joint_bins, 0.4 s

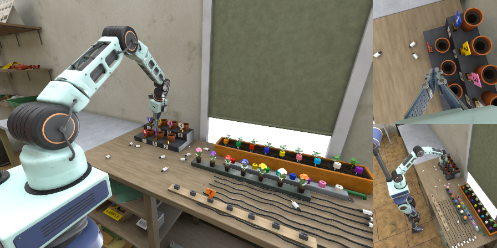R joints -6 49 4 78 16 50 -92, 631 168 129, 4 28 -96, 100 1 5, 2. Torso joints 443. Base. Camera -149 -494 516, 82 46 -35, 49 -87 -1

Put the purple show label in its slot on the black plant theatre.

128 130 128 127 128 127 128 0 128 128 128 128
